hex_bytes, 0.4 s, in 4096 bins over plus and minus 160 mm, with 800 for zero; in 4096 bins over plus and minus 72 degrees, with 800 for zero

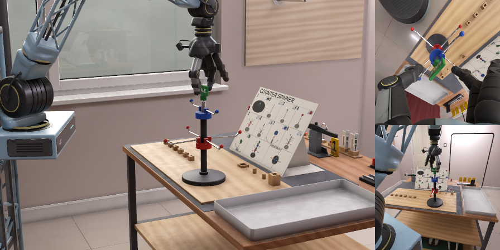R 53 351 2022, 0 100 0, 47 0 88, 69, tips 0 -47 176, 30 123 159, 0 45 178, -30 125 157. Base. Camera 702, 0 24 97, 100 1 0

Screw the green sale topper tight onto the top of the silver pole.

80F7FB7FD8028063FD8BC800800800800800800800800800800800800800800800
